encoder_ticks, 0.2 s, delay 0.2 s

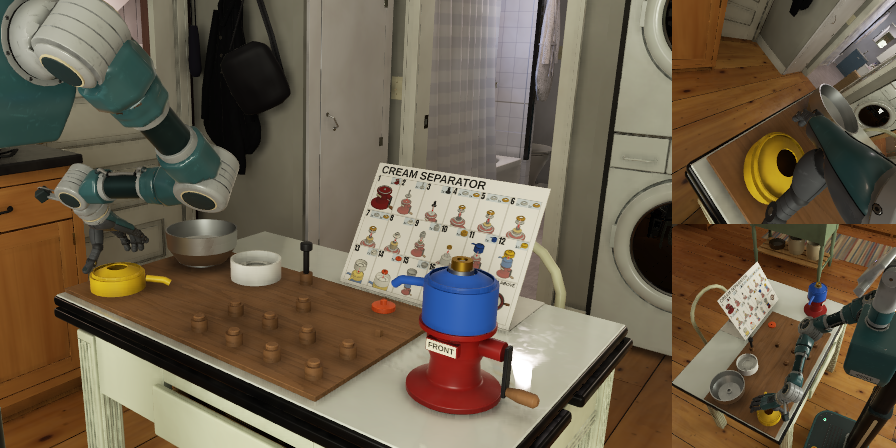R joints 48 -1 -101 91 11 -79 86, 367 222 835, -1 -1 -100, 95 32 -1, 96, tips 15 -36 106, 21 129 107, 4 130 108, -13 131 104, -31 125 83. Torso joints 815. Camera -517 -962 1329, 80 53 -27, 56 -83 2
2593,2033,894,3081,2169,1149,3031,96,15,-36,106,21,129,107,4,130,108,-13,131,104,-31,125,83,815

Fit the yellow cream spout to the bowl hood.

2591,2036,892,3080,2167,1153,3031,96,15,-36,107,21,129,108,4,130,108,-13,130,105,-31,125,83,815
